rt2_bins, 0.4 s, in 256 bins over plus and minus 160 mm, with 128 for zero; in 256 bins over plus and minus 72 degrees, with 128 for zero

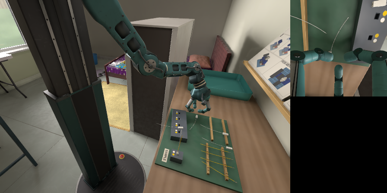R 380 380 86, -1 -1 -100, -100 5 1, 25, tips 0 -21 136, 18 10 136, -18 10 136. Base. Camera 485 -271 572, -47 68 -55, 82 58 2

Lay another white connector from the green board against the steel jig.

0 135 160 134 128 127 155 211 128 128 128 128 128 128 128 128 128 128 128 128
